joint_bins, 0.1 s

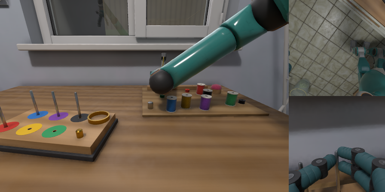R joints 85 73 -93 105 -8 -96 -145, 618 -451 93, 74 -67 -5, -67 -74 1, 1, tips 0 -9 144, 12 9 146, -12 8 146. L joints 29 143 21 77 -40 115 -74, 369 379 480, 0 0 -100, 0 -100 0, 126, tips 0 75 145, 12 -74 147, -12 -74 147. Torso joints 387. Base. Head -34 20. Camera 173 -52 193, 78 -53 -34, -56 -83 0

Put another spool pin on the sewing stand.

131 130 130 132 131 126 124 0 128 128 128 128 128 128 128 128 128 128 128 128 128 128 128 128 255 128 128 128 128 128 128 128 128 128 128 128 128 128 128 128
